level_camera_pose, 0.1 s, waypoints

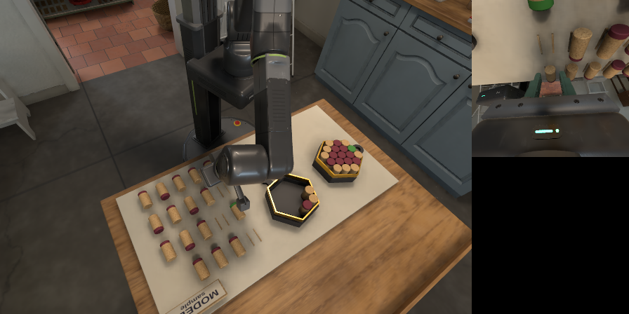R -33 582 345, -28 85 45, -85 0 -53, 36. Base. Camera 632, 4 83 56, 100 -4 0
R492646336472585545415500447036 B500500500

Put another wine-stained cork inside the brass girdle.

R492650336470582549415500447036
